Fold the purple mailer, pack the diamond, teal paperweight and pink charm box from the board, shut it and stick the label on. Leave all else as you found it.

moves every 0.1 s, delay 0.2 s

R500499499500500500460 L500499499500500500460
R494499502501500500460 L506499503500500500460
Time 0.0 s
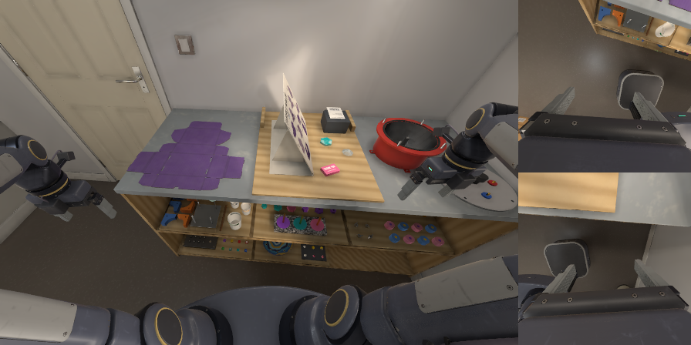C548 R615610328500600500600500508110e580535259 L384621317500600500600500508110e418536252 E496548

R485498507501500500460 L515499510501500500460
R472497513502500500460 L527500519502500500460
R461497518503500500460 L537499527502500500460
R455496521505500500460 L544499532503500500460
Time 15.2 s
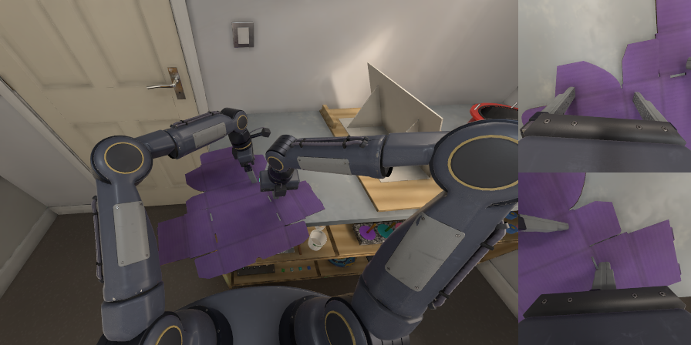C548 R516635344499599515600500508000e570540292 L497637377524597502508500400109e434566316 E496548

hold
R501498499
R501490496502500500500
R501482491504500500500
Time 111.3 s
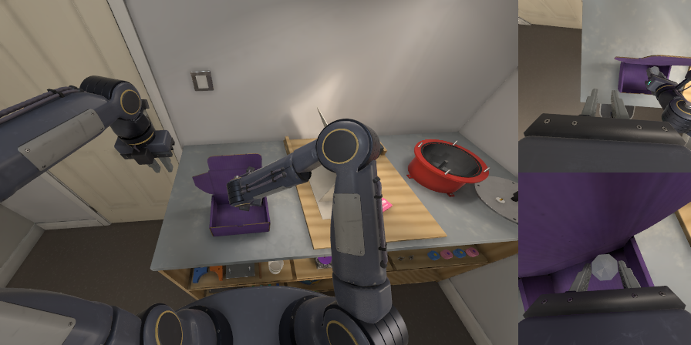C548 R493665359508588546599500483050e543557318 L435599342499599517600500508024e417537256 E496548

R500517499
R501508499
R501503499
hold
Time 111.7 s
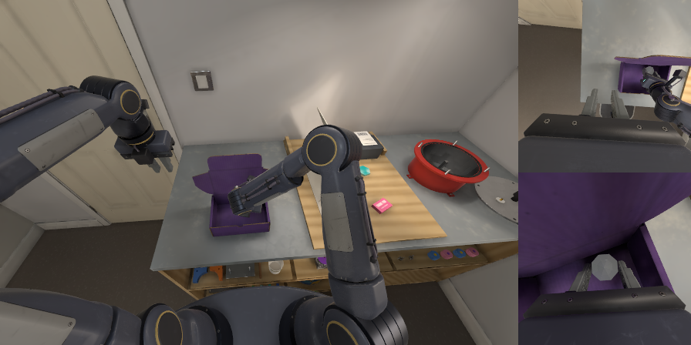C548 R493675359508588546599500483050e538563322 L435599342499599517600500508024e417537256 E496548

hold
R500499499500500500512
hold
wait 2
R501498499
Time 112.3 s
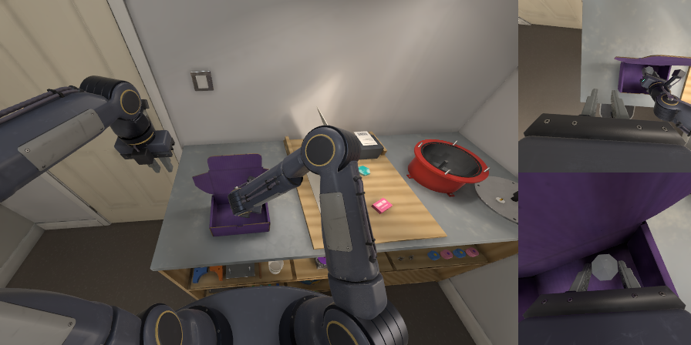C548 R493675359508588546599500483055e538563322 L435599342499599517600500508024e417537256 E496548

R501493499
R501486499
R501473499e513487492
R501462499e517482488
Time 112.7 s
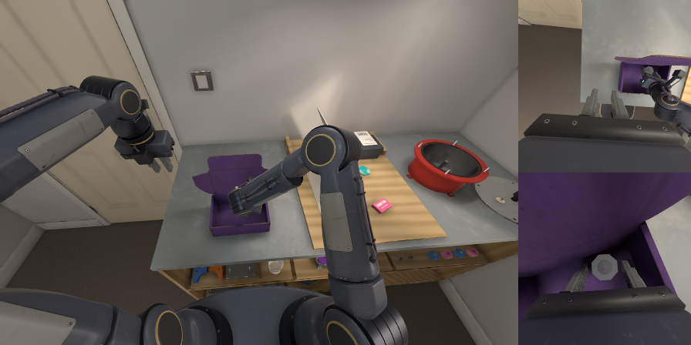C548 R493674358508588546599500483062e538563322 L435599342499599517600500508024e417537256 E496548

R501454499e519479483
R502451499
R509461496
R518471494
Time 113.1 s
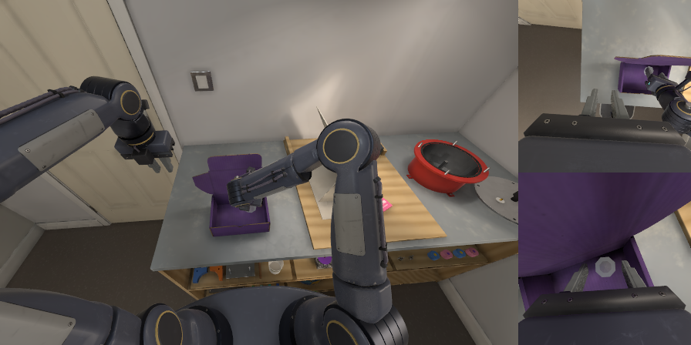C548 R493660358508588547599500483062e545556316 L435599342499599517600500508024e417537256 E496548

R528471490500501500500
R536464487
R540460485500501500500
R541459485
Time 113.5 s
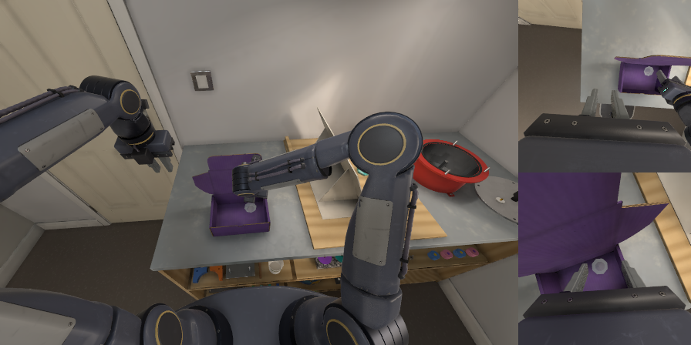C548 R499646356508588546599500483062e554547308 L435599342499599517600500508024e417537256 E496548

R540459485
R540459485500501500500
R541459485
R540459485
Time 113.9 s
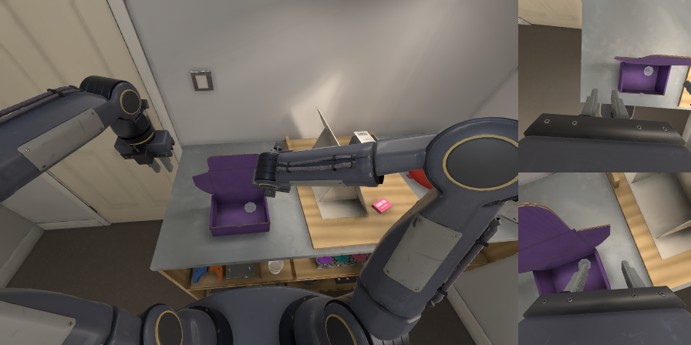C548 R515629351508588547598500482062e569539289 L435599342499599517600500508024e417537256 E496548

R541458485500501499500
R541458485
R541458485
R540459485499501500500
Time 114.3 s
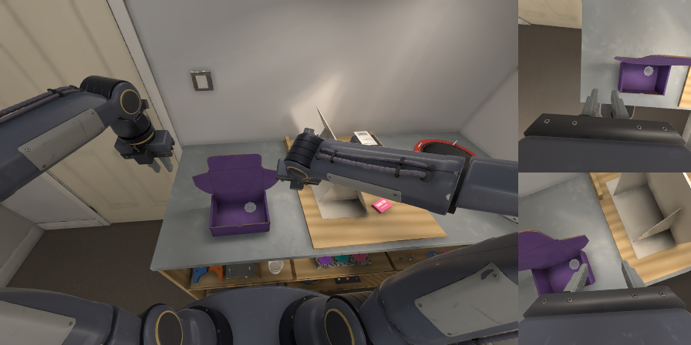C548 R532612345508588547598500481062e579535265 L435599342499599517600500508024e417537256 E496548

R541458485
R541458485500501500500
R542459486
R543462488500501499500
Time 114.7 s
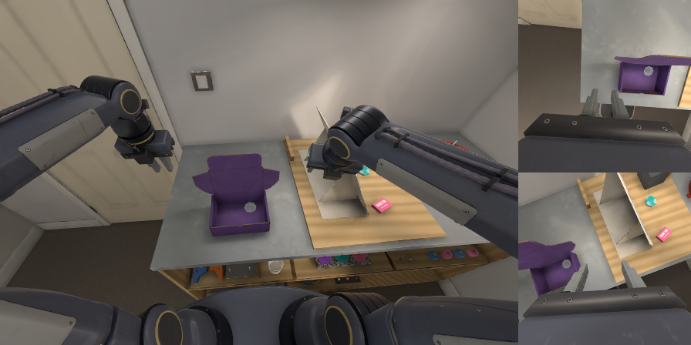C548 R546597340509588546598500480062e580536244 L435599342499599517600500508024e417537257 E496548

R548469494500502499500
R552480502
R551498513
R546515523500501500500
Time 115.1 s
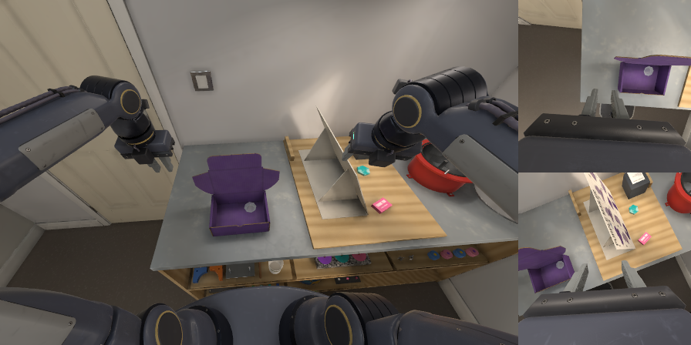C548 R566580335510588546598500479062e579538233 L435599342499599517600500508024e417537257 E496548

R537529530
R531536533500501499500
R527541534500501499500
R525542534
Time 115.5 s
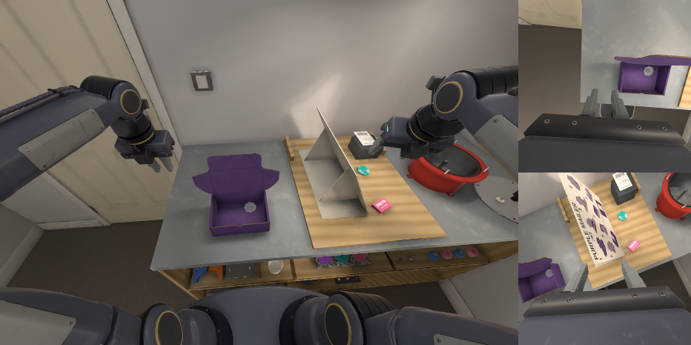C548 R585584343510588546598501478062e578536238 L435599342499599517600500508024e417537256 E496548

R524541533501501500500
R525541534
R524541534501501500500
R523541534
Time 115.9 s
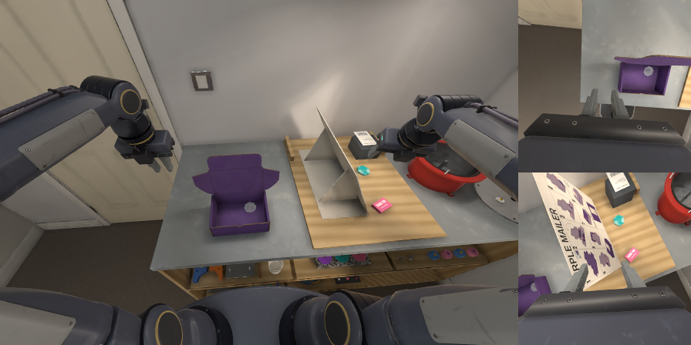C548 R596601357511589545597500477062e579534254 L435599342499599517600500508024e417537256 E496548

R524542534500501500500
R524541534
R524542534501501500500
R523541534
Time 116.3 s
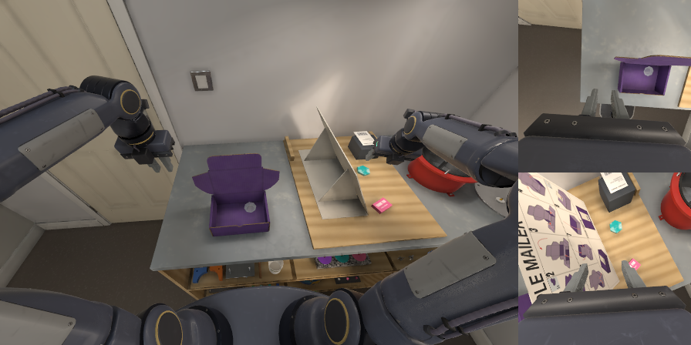C548 R606618371511589545597500476062e581537274 L435599342499599517600500508024e417537256 E496548

R523541534501501500500
R523542535
R522540533
R521537531501501500500
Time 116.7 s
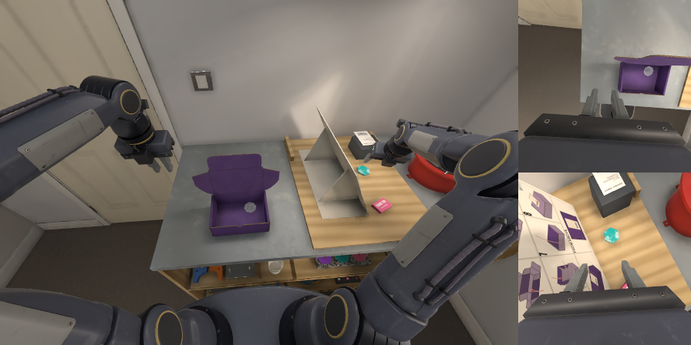C548 R615633384511588545597500475062e587547293 L435599342499599517600500508024e417537256 E496548

R517530525
R511521517
R504510509
hold
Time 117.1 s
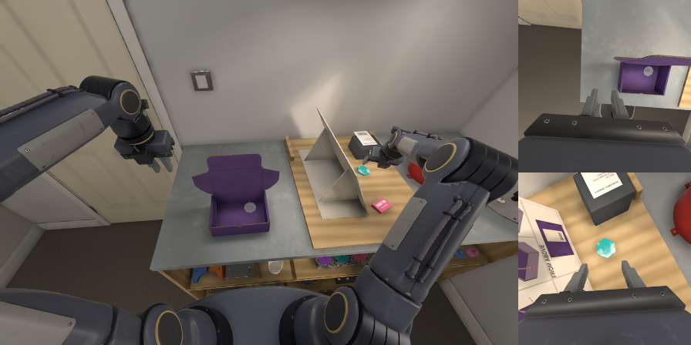C548 R626650398512588545596500474062e592561307 L435599342499599517600500508024e417537256 E496548

R499499500
hold
R499501500500500500520
R500508504
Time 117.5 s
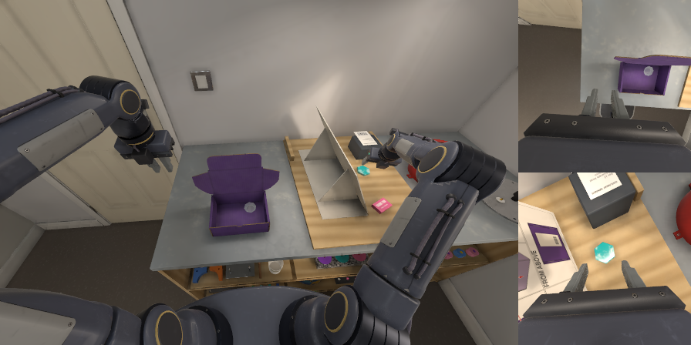C548 R627653401512588546596500474062e593565309 L435598342499599517600500508024e417537256 E496548

R501516508500500499500
R503525513
R503529515
R503529514
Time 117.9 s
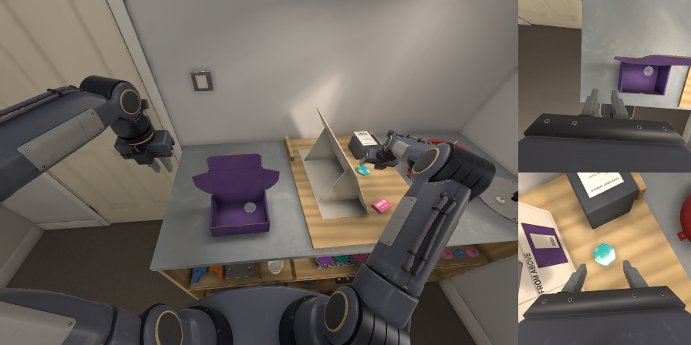C548 R627656402512588545596500474067e593568312 L435598342499599517600500508024e417537256 E496548

R503525512
R503521510
R503517508
R501508504
